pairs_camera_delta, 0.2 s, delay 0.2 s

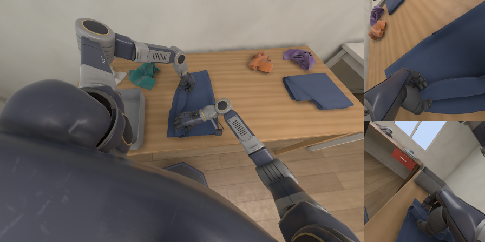R 0 41 636, -37 46 81, -92 -8 -38, 33, tips 15 23 124, 21 71 125, 4 71 125, -13 69 122, -28 71 109. L 12 -191 756, -34 44 83, -92 3 -39, 32, tips 15 -24 124, 21 -71 125, 4 -71 125, -12 -69 122, -28 -71 109. Base. Head 29 63. Camera 1422, 0 -45 -89

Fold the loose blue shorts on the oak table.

R: position x=+5 y=+0 z=+1 grip=-12 thumb thumb_x=+0 thumb_y=+6 thumb_z=+0 index index_x=+0 index_y=-6 index_z=+0 middle middle_x=+0 middle_y=-8 middle_z=+0 ring ring_x=+0 ring_y=-7 ring_z=+0 little little_x=+0 little_y=-7 little_z=+0 | L: position x=+5 y=+0 z=+2 grip=-18 thumb thumb_x=+0 thumb_y=-6 thumb_z=+0 index index_x=+0 index_y=+6 index_z=+0 middle middle_x=+0 middle_y=+7 middle_z=+0 ring ring_x=+0 ring_y=+6 ring_z=+0 little little_x=+0 little_y=+6 little_z=+0 | base forward=+0 left=+0 turn_left=+0.0
